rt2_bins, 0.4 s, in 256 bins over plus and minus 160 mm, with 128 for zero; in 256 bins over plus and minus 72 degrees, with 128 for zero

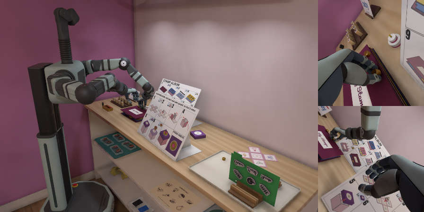R 439 -43 238, 22 26 -94, 61 72 34, 25, tips 13 21 104, 18 58 105, 3 58 105, -10 58 102. L 494 331 49, 1 0 -100, 63 -78 0, 10, tips 11 -29 106, 18 -53 107, 4 -50 106, -8 -34 56. Base. Camera 549 -1401 690, 4 94 -34, 100 -4 0

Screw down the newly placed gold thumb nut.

0 128 128 128 128 128 128 175 128 128 128 128 128 128 128 128 128 128 128 128 127 128 128 128 128 77 255 128 128 128 128 128 128 128 128 128 128 128 128 128 128 128
